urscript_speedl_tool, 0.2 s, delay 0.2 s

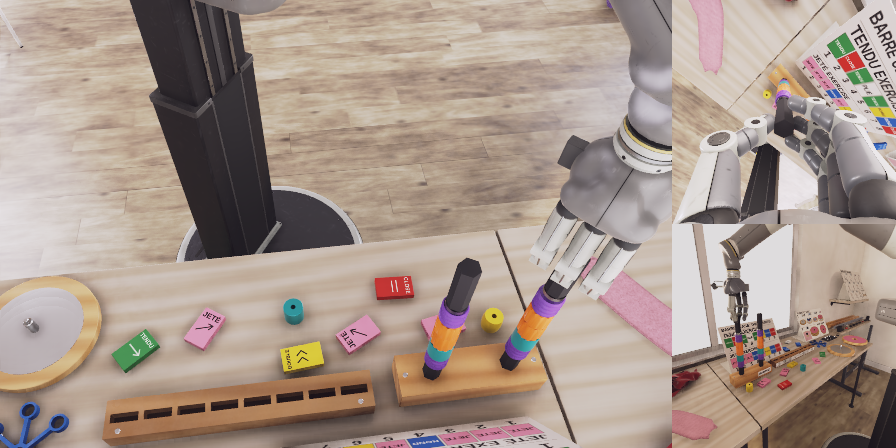R 283 528 347, 0 100 0, -64 0 -77, 20, tips 0 -23 176, 30 13 176, 0 20 179, -30 13 177. Base. Camera 896, 0 80 60, 100 0 0

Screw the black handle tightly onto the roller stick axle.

speedl(in_tool([0.001, -0.002, 0.001, 0.00, 0.00, 1.88]), a=5)
rq_move(247)
set_thumb([0.000, 0.000, 0.000])
set_index([0.000, 0.000, 0.000])
set_middle([0.000, 0.000, 0.000])
set_ring([0.000, 0.000, 0.000])
set_base([0.000, 0.000, 0.00])
